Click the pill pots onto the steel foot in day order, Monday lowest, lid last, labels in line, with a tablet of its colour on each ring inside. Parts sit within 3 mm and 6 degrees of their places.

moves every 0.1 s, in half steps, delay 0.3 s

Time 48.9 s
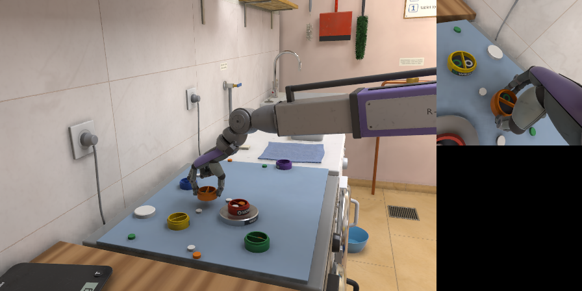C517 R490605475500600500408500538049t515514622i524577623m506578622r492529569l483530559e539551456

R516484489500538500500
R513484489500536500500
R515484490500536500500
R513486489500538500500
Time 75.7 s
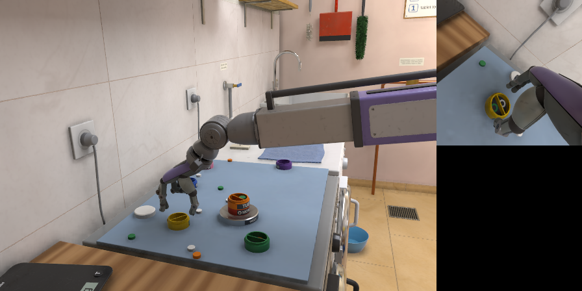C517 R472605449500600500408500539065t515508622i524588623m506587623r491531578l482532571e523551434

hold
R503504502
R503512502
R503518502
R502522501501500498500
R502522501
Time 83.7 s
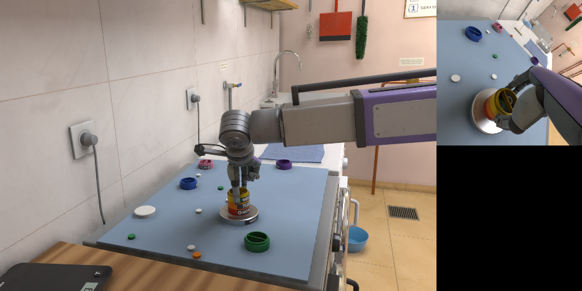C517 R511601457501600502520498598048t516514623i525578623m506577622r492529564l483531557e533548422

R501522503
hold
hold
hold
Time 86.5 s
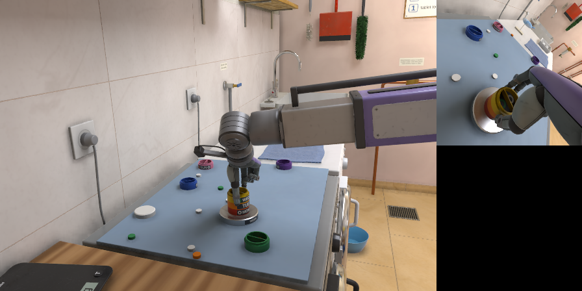C517 R511601457501600501520498598052t515513623i526580623m507580623r492529565l483531556e533548422

Rt500496500i500505500m500505500r500500501l501500502
Rt500493500i499508500m500509500r499501505l500500502
Rt500496500i498506500r499501506l500500507
Rt500499500i498502500m500503500l500501510
R503492502t500502500i499499500m500499500r500500506
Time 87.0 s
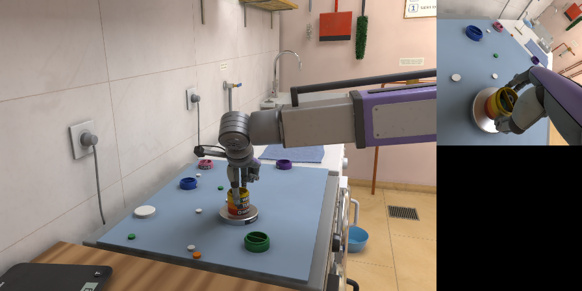C517 R511601457501600501520498598062t515508622i526586623m507585623r492529566l483531558e533548422

R503480502i499498500m500498500r500500505l500500503
R503470502499500502500r500501503l500501502
R502464501r500501502l500501502
R502466501499500502500r500501502l500501504
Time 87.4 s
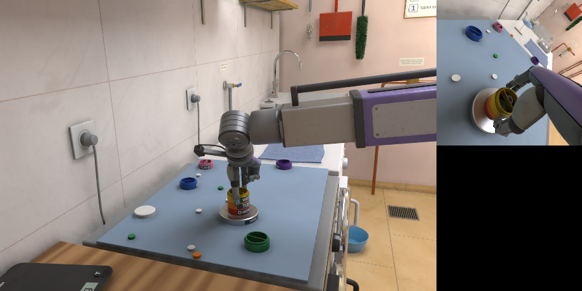C517 R511599457501600501520498598064t515508622i524587623m506588623r492530575l482531566e533547422

R503474499499500502500
R503484499
hold
Rl500500501
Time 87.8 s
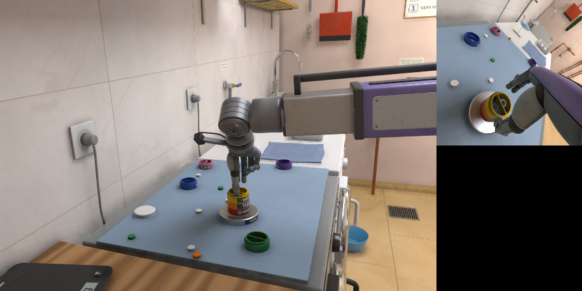C517 R511593457500600501520499598063t515509622i523586623m506587623r492531578l482532569e534541422

hold
R503498502
Rt500499500i500501500m500498500
Rt500495500i498506499m499489498
Rt500489500i495512497m498473491
Rt500484500i494514496m499460477
Rt500486500i494511497m501463468
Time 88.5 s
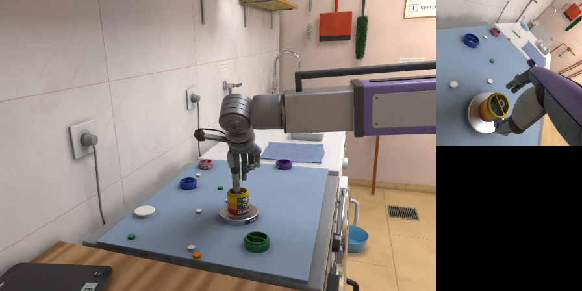C517 R511592457500600501520499598064t515507622i523588623m506583623r492531578l482532570e534540422

hold
hold
Rm500497494
Rt500501499
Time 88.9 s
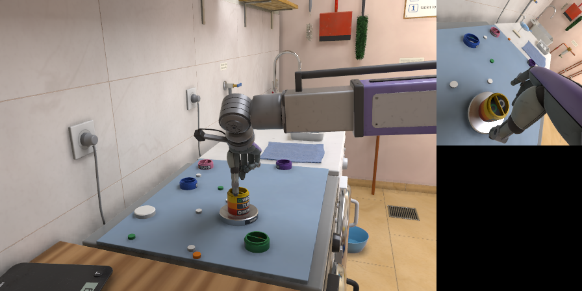C517 R511592457500600501520499598066t515491622i516603619m506539593r492531578l482532570e534540422

R501498503499498502500t500504500i500497501
R499496509t500507500i500494502
R499496518500496500500t500510500i500491503
R497494528500492500500t500510499i500490502
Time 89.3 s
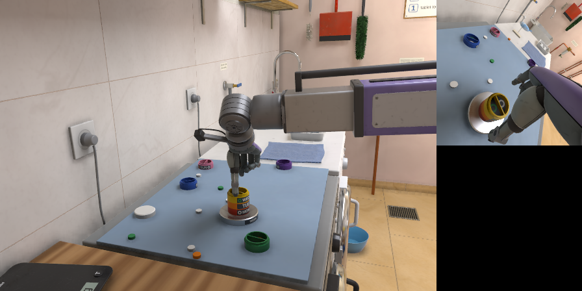C517 R511592458500600500519500598063t515491622i515603619m506536587r492531578l482532570e534540423

R494494536500490500500t500509496i500490497
R493492543500488500500t500510490i500490492
R492492544500488500500t500510487i500490486
R493492547500488500500t501510489i501491487
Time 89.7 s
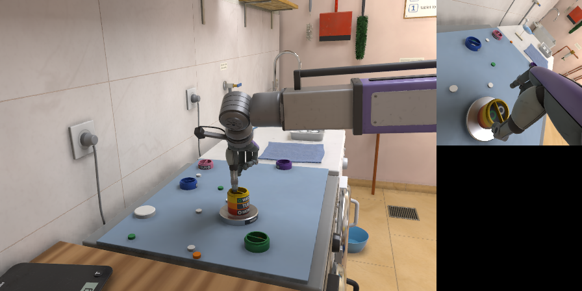C517 R510591463500600500515500599045t515504621i515590621m506536587r492531578l482532570e534540427

R492498544500488500500t501509492i501490491
R492504544500488500500t501509495i501490497
R491510541501490503500t501510497i501490499
R492516540501490503500t501504498i501495500
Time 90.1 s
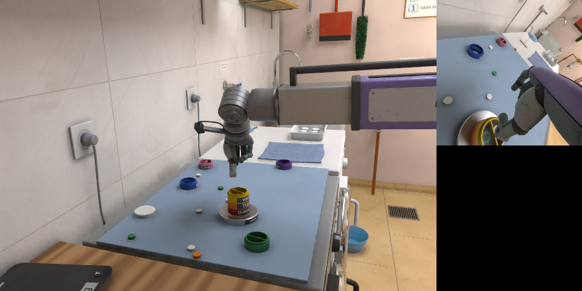C517 R508591472500600500505500600025t516517607i516578606m506536587r492531578l482532570e533539436

R494522536500490500500t501504499i501496499
R494526536500490500500i500498500
R494528536502490501500t500503500
R494528536502490501500t499501499i500497499
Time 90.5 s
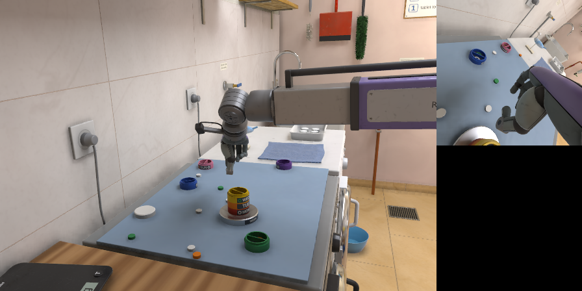C517 R506594481500600499498501600013t518525604i518569605m506536586r492531578l482532570e533542443

R495528535500490500500t500506498i501491496m501499497r500499497l501500498
R494526534499490502500t500501500i500499500m500500501r499500500l500500501
R493526535499492502500i499502501m500501501
R494528536500492500500m500501502r500501501
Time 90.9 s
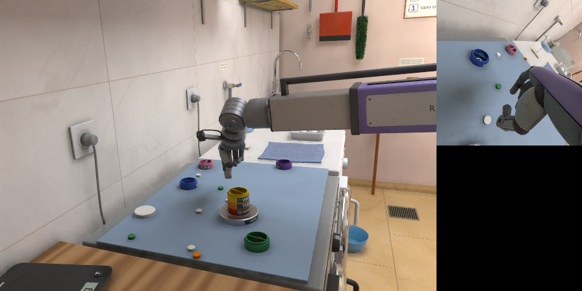C517 R504601489500600500490500599007t517528603i518565604m506536586r492531578l482532570e533548450

R494528534502490501500i500502501
R494526534502490501500
R495524532500492500500
R496522530500492500500
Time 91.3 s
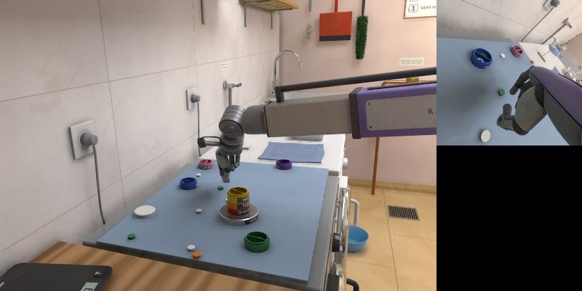C517 R502607496500600499483501599008t517528604i518566605m506536587r491532579l482532571e532553457

R498516522
R499510513500496500500
R500504507
hold
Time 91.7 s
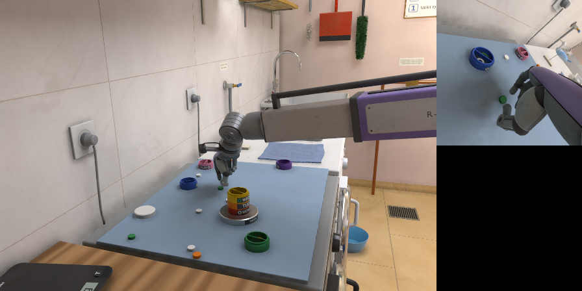C517 R500612502501600499478501597009t518528604i518567605m506536587r491532579l482532571e531557463

hold
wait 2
R500506500501500503500
R501514498
R503520499
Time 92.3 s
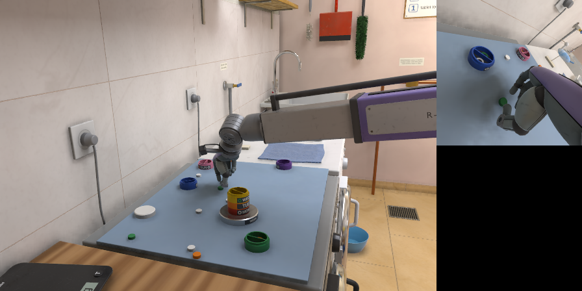C517 R500613503501600499477501597009t518528604i518567605m506536587r491532579l482532571e531558464

R503520499
R502514501
R500508500
hold
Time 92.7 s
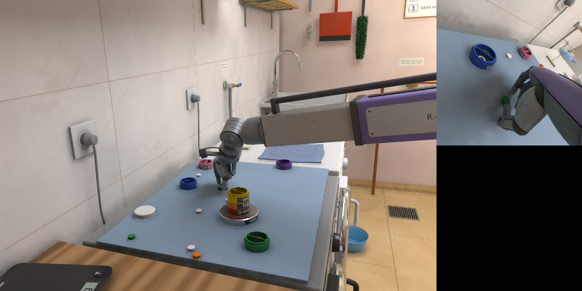C517 R500617503500600500477500597009t518528604i518567605m506536587r491532579l482532571e531562464

hold
Rt500501500i500499500
Rt500505500i500496500
hold
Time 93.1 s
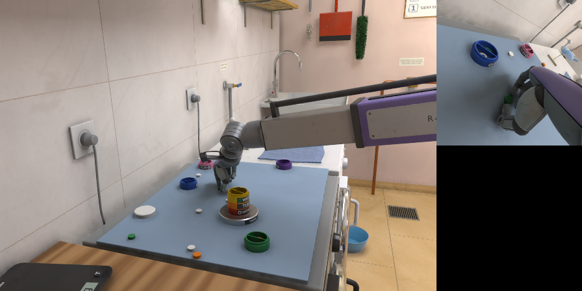C517 R500618503499600500477500597008t518528604i518566604m506536587r491532579l482532571e531563464

Rt500504500
Ri501496500
R504502498t500502500
Rt500498500i500499500
Rt500499499m500499497r500499497l501500498
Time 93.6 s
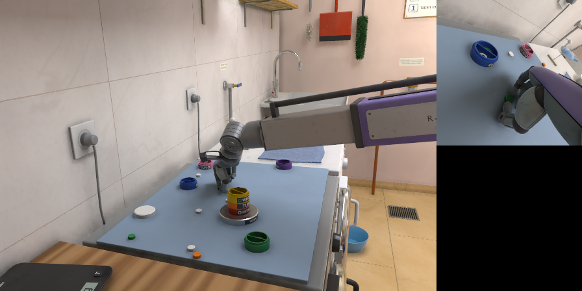C517 R500618503499600500477500597002t518533604i518564604m506536587r491532579l482532571e531563464

Rt500501499i500498499m500498496r500499496l501500497
R503496499m500498496r500499496
R502488497m500499496r500499496l501500497
R501474487500496500500i500498500r500499496
R501462475502494501500
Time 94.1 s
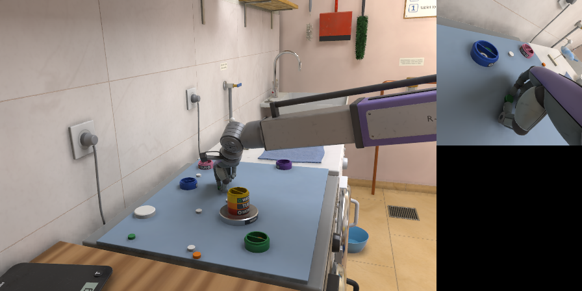C517 R500618503499600500477500597002t517533603i518563604m507535584r492531576l482532568e531563464

R501452456500492500500m500499499l501500499
R500448439500488500500t500502499i500498499
R499442425500484500500
R500444416500482500500
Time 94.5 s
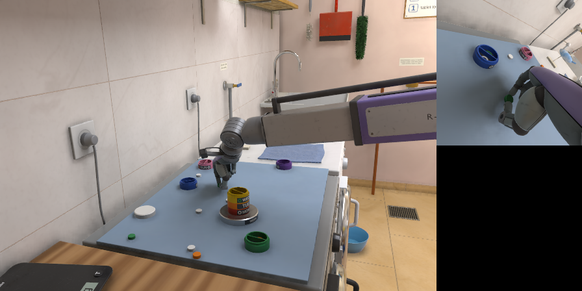C517 R500612499499600500474499597000t517533604i518562604m507535581r492530573l482531565e533557459

R500448411500482500500
R500456407497480501500
R499468406497480501500
R498478403500480500500
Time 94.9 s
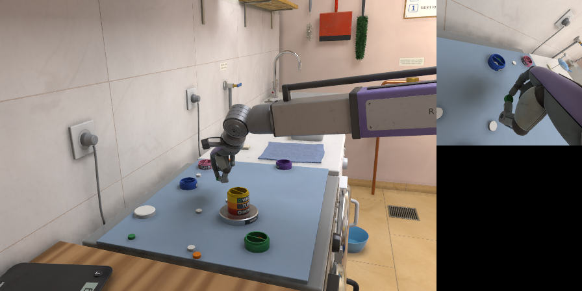C517 R499601483500600501463499593000t517533604i518562604m507534580r492530572l483531565e536547445

R498488398500478500500
R498494396498478499500
R498498398497478501500
R497500400497478501500
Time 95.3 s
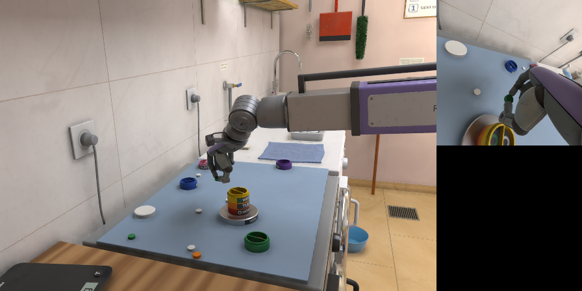C517 R498595462499600501449499586000t517533604i518562604m507534580r492530572l483531565e540542429

R499500408497482501500
R500498423500484500500
R500498446500488500500
R501500468497492501500
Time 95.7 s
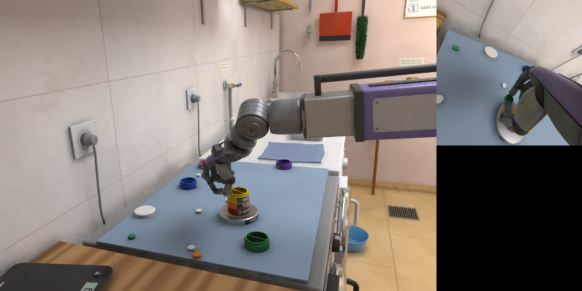C517 R498595440500600500436500577000t517533604i518562604m507534580r492530572l483531565e543542413

R502500485
hold
R502498501500500500500
hold
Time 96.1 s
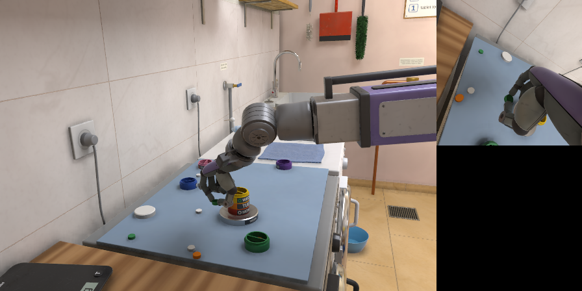C517 R497595429499600500430500572000t517533604i518562604m507534580r492530572l483531565e545542408

B500499500
R502498501 B502491500
B506477500
B509462500
B511453501
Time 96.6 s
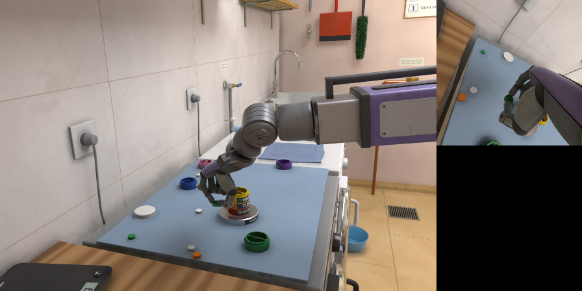C517 R497595429500600500430500572000t517533604i518562604m507534580r492530572l483531565e545542409

B512451501
B510456500
B508467500
B504482500
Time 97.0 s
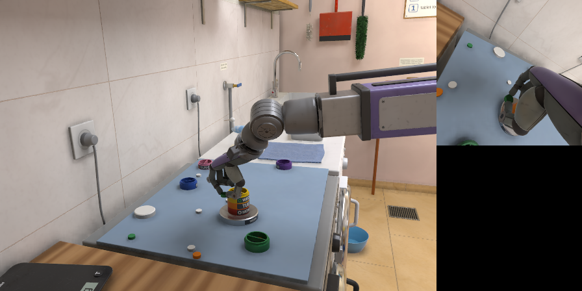C517 R505595445499600500430500572000t517533604i518562604m507534580r492530572l483531565e553542427

hold
hold
hold
hold
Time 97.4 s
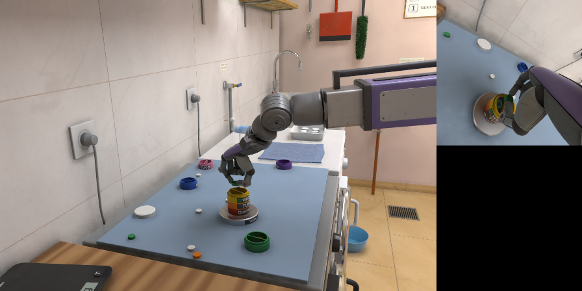C517 R510595457499600499430500572000t517533604i518562604m507534580r492530572l483531565e557542435

hold
R502502501
R502506501
R502512501
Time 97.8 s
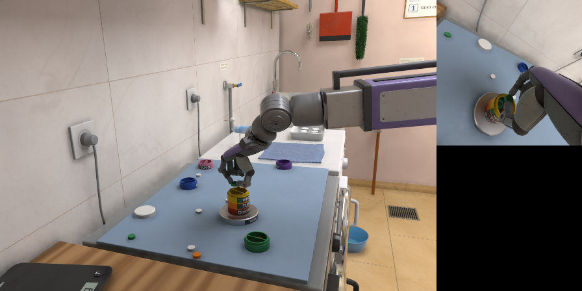C517 R509595456499600500430500572000t517533604i518562604m507534580r492530572l483531565e557542435

R503516502
R503514502
R502510501
R502506501
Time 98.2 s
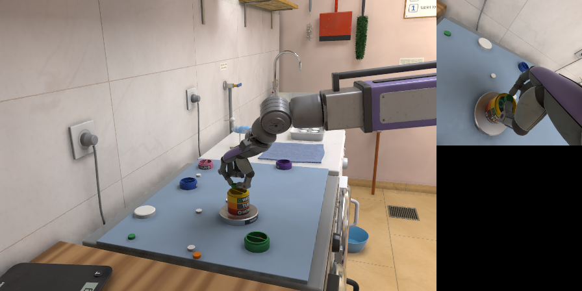C517 R509597456500600500430500572000t517533604i518562604m507534580r492530572l483531565e557545435

R502504501
hold
hold
R502498501
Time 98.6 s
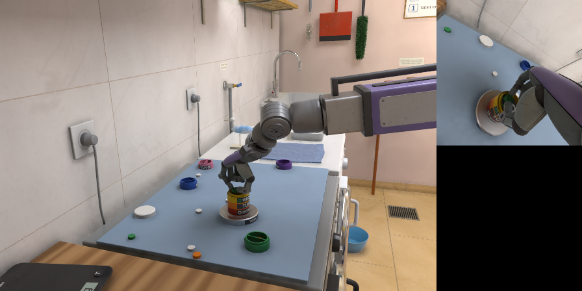C517 R509599456499600500430500572000t517533604i518562604m507534580r492530572l483531565e556546435

hold
Rt500501500
Rt500501500i500499500
Rt500499500i500501500r500500499l500500499
Rr500500499l499500500
Rt500499500i500501500r500500501l500500501
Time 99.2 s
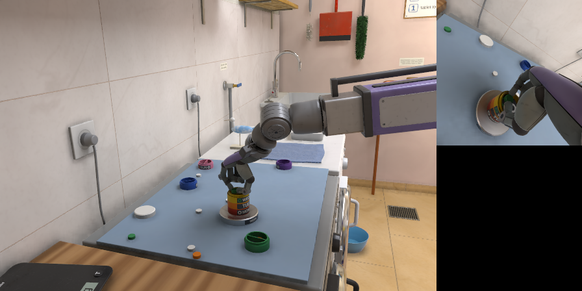C517 R509600456499600500430500572000t517533604i518562604m507534580r492530572l483531565e556546435

Rt500498500i500501500r500500501l501500501
Ri500501500l501500500
R502490501m500501501r500500501l500500501
R502482501m500501503r500501503l500501502
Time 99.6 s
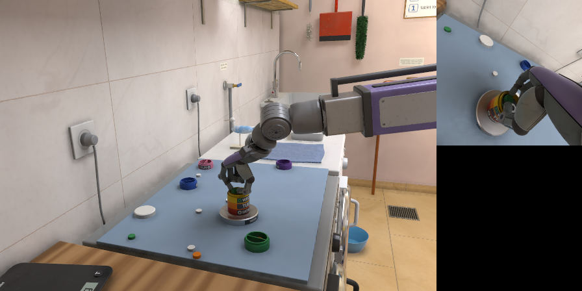C517 R509600456499600500430500572002t517532604i518564605m507534580r492530573l482531565e556546435

R502474501l500500504
R502468501m500501503r499501503l500501504
R502470501m500501503
R503480499m500501503r500500501l500501502
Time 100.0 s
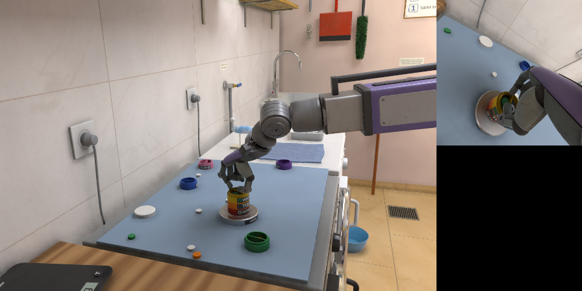C517 R509597456499600500430500572004t517531604i518565605m507534582r492531575l482532566e556544435

R502488501r500500501
hold
Rm499501501
hold
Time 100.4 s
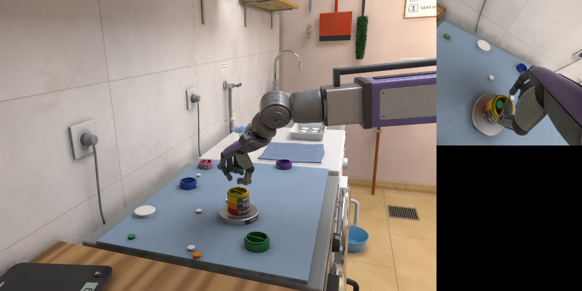C517 R509592456499600500430500572005t517531604i518565605m507535586r491531578l482532569e557540435

Rt500498500i499502500
R493500503500502500500i499503500
R483502508500506500500t500498500
R466506514500512500500
R453512520501516498500
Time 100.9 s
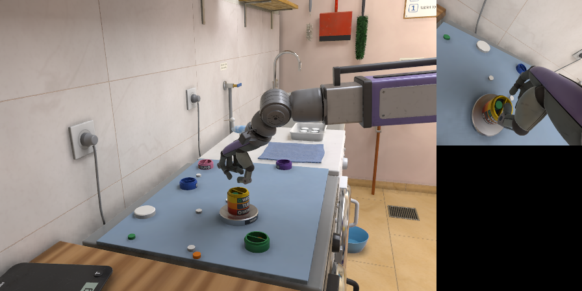C517 R509592456499600500431500572007t517529604i518566605m506536587r491531578l482532570e556540435

R442522523501518498500
R441532525500518500500
R443546524500518500500
R453556520500516500500
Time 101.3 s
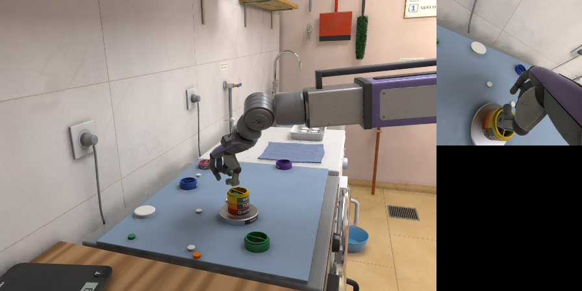C517 R499595460501600500439500579009t517528604i518567605m506536587r491531578l482532570e543543437

R463556515502512501500
R474552512502508501500
R483538508499506502500
R490524505499504502500
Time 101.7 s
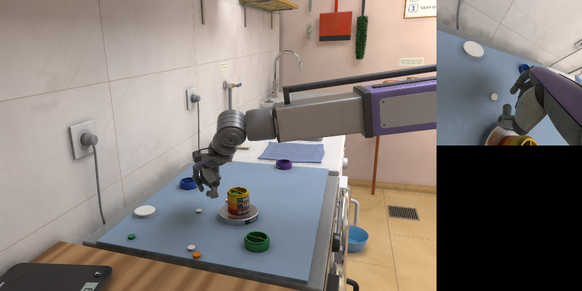C517 R488607464501600500448501586009t517528604i518567605m506536587r491531578l482532570e530553439

R496508502
hold
hold
hold
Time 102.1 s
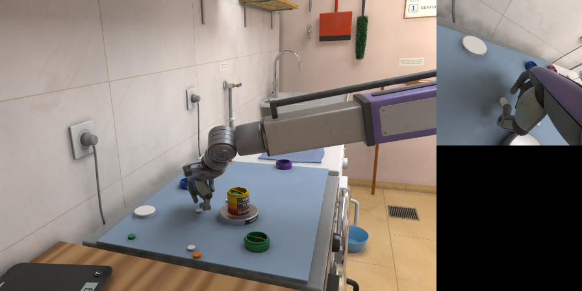C517 R485613465500600500451500587009t517528604i518567605m506536587r491531578l482532570e526558439

R502506501
R502514501
R503520499
R503522499
R502516501
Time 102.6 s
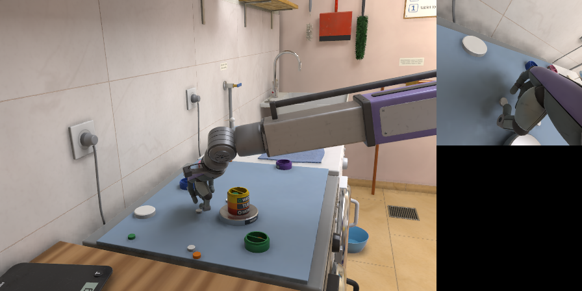C517 R485614465500600500451500587009t517528604i518567605m506536587r491531578l482532570e526559439

R502508501
Ri500500501
hold
hold
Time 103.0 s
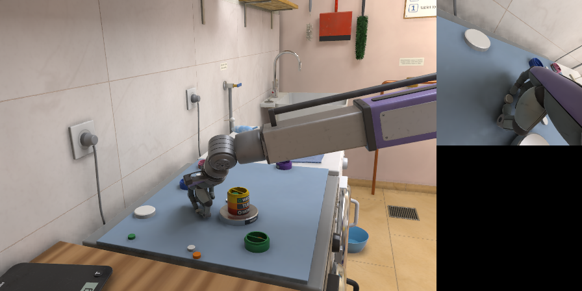C517 R485618465500600500451500587009t517528604i518567604m506536587r491531578l482532570e526563439

Rt500503500i500498501
Rt500505500i500496501
hold
R503504499t500503500i500496500
Rt500502500i501496500
Ri501496500
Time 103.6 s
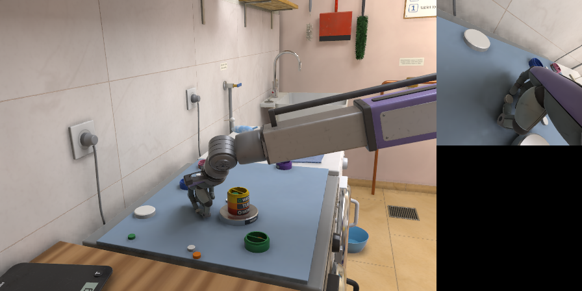C517 R485618466500600500451500587005t517531604i518566605m506536587r491531578l482532570e526562439

Rt500502500i501496500
Rt500498500i500499500
Rt500499499m501499498r500499497l501500499
Rt500500499i500498499m501498496r500499496l501499498
